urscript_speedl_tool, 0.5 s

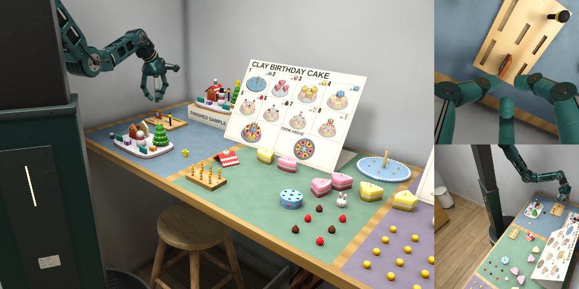R -243 396 1355, 0 100 -1, -67 -1 -74, 22, tips 0 -19 153, 16 10 152, -17 10 152. Base. Camera 498, 0 41 91, 100 0 0

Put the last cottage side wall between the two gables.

speedl(in_tool([0.000, -0.001, 0.031, 0.00, 0.00, 0.01]), a=5)
rq_move(217)
set_thumb([0.000, 0.000, 0.000])
set_index([0.002, -0.001, 0.000])
set_middle([0.000, 0.000, 0.000])
set_base([0.000, 0.000, 0.000])
